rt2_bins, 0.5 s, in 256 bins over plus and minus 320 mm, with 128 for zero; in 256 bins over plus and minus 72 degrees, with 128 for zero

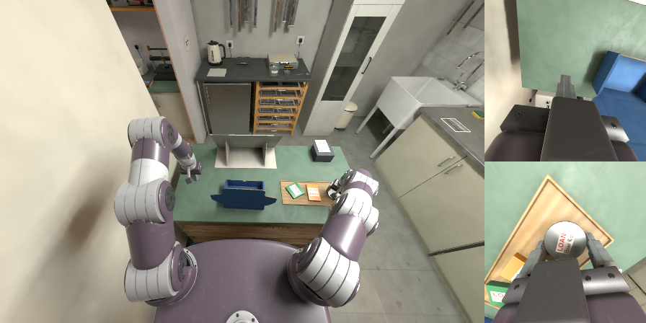R 480 -549 894, 12 -11 -99, -67 -75 0, 78. L 496 242 1052, 7 0 -100, -1 -100 -1, 0. Base. Head 0 52. Camera 19 -2 1793, 62 0 -79, 0 -100 0

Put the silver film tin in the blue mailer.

0 126 144 149 128 128 128 67 128 128 128 128 128 128 254 128 128 128 128 128
